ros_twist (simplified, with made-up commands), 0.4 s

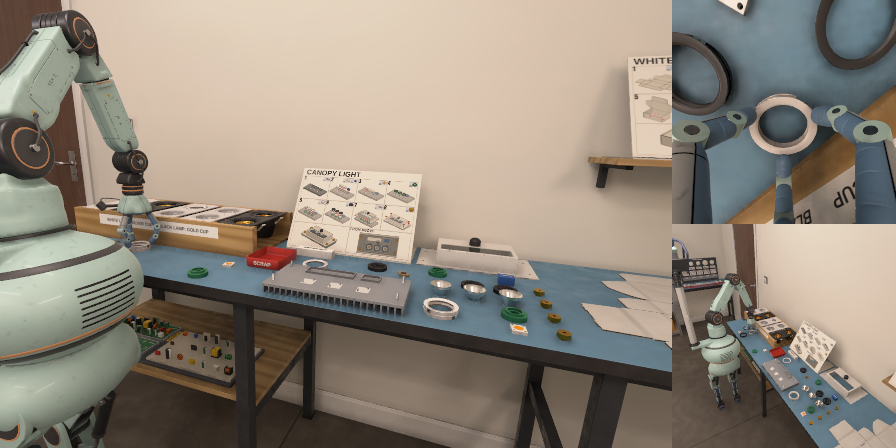R 72 -382 830, 0 1 -100, 14 -99 -1, 63, tips 0 -40 146, 34 20 147, -34 20 146. Base. Camera -854 478 1150, 28 -93 -22, -96 -29 3

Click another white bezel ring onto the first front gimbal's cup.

twist: {linear: {x: 0.000, y: 0.000, z: -0.004}, angular: {x: 0.00, y: 0.00, z: 0.00}}
gripper: {position: 0.058}
thumb: {thumb_x: 0.000, thumb_y: 0.013, thumb_z: -0.002}
index: {index_x: -0.003, index_y: 0.000, index_z: -0.003}
middle: {middle_x: 0.001, middle_y: 0.000, middle_z: 0.001}
cmd_vel: {linear: {x: 0.000, y: 0.000}, angular: {z: 0.000}}
